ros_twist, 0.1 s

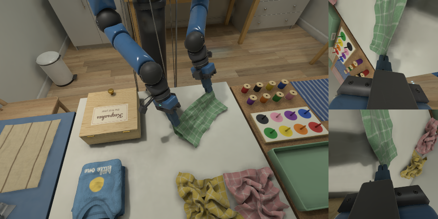R 515 39 78, 38 32 -86, 67 55 50, 2. L 362 222 79, 38 32 -87, -67 -56 -50, 2. Base. Camera 826 -25 609, -58 4 -81, 12 99 -4

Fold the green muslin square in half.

right_twist: {linear: {x: -0.082, y: -0.066, z: -0.085}, angular: {x: 0.00, y: 0.00, z: 0.00}}
right_gripper: {position: 0.001}
left_twist: {linear: {x: -0.085, y: -0.070, z: -0.088}, angular: {x: 0.00, y: 0.00, z: 0.00}}
left_gripper: {position: 0.004}
cmd_vel: {linear: {x: 0.000, y: 0.000}, angular: {z: 0.00}}
